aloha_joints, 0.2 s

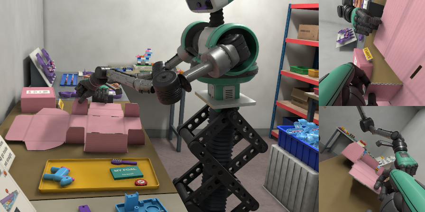R joints 39 36 -21 59 111 -94 -97, 495 -233 51, -2 54 -84, -3 84 54, 28, tips 16 17 106, 16 76 108, 6 44 74, -10 40 66, -21 39 59. L joints 66 17 -69 77 54 -41 -48, 619 -80 104, 63 -1 -77, 0 100 -1, 0, tips 17 -38 107, 19 -51 109, 7 -45 63, -10 -44 56, -22 -42 51. Torso joints 257. Base. Camera 546 1434 495, -18 -95 -25, -98 17 6
[1.147, 0.289, -1.202, 1.348, 0.951, -0.721, -0.831, 0.00, 0.017, -0.038, 0.107, 0.019, -0.051, 0.109, 0.007, -0.045, 0.063, -0.010, -0.044, 0.056, -0.022, -0.042, 0.051, 0.675, 0.635, -0.365, 1.024, 1.936, -1.638, -1.685, 0.29, 0.016, 0.017, 0.106, 0.016, 0.076, 0.108, 0.006, 0.044, 0.074, -0.010, 0.040, 0.066, -0.021, 0.039, 0.059, 0.257, 0.000, 0.000, 0.000]

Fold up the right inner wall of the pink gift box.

[1.147, 0.289, -1.202, 1.349, 0.950, -0.721, -0.831, 0.00, 0.021, -0.055, 0.096, 0.023, -0.035, 0.096, 0.007, -0.045, 0.063, -0.010, -0.044, 0.056, -0.021, -0.042, 0.051, 0.670, 0.612, -0.372, 0.988, 1.921, -1.628, -1.723, 0.29, 0.016, 0.017, 0.106, 0.016, 0.076, 0.108, 0.007, 0.043, 0.074, -0.010, 0.040, 0.066, -0.021, 0.039, 0.059, 0.257, 0.000, 0.000, 0.000]
